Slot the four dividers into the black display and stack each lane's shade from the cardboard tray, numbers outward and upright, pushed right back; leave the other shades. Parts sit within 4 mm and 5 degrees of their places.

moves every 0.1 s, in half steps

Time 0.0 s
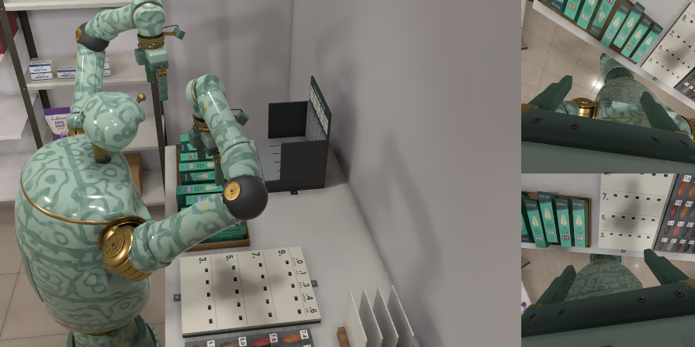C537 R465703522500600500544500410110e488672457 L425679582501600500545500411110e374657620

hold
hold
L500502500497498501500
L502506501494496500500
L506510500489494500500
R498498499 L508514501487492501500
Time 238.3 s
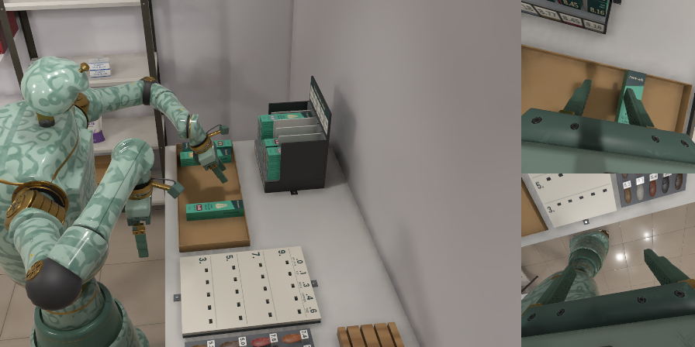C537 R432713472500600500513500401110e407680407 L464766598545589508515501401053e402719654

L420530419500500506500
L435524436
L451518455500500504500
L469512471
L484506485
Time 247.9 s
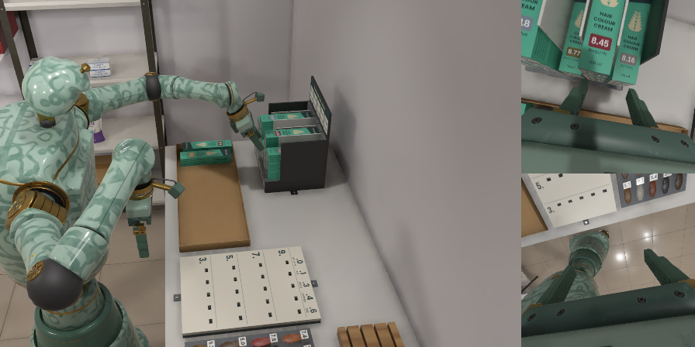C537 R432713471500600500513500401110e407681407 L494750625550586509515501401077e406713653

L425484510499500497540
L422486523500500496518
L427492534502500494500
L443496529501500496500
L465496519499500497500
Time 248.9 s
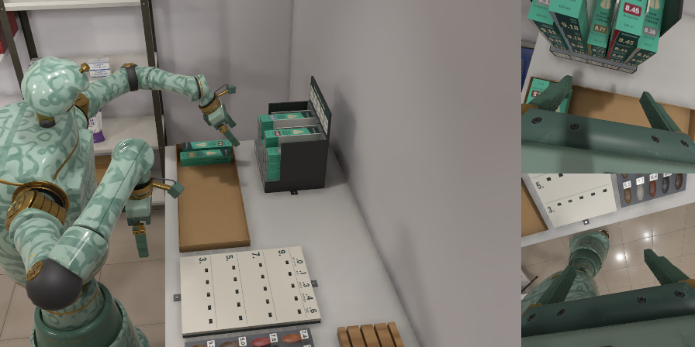C537 R432713472500600500513500401110e407681407 L475747632554584509515501401110e386711665

hold
hold
hold
hold
hold
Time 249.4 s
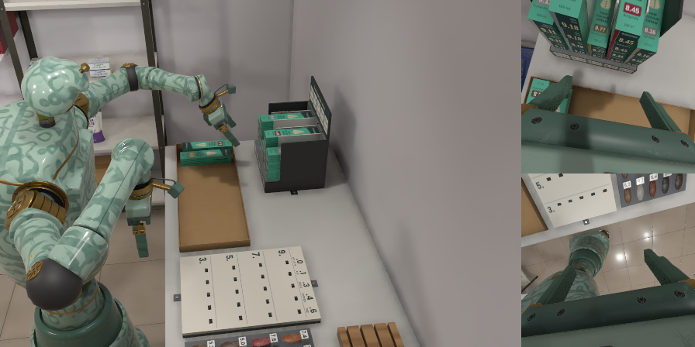C537 R432713472500600500513500401110e407681407 L475747632554584509515501401110e386711665

done
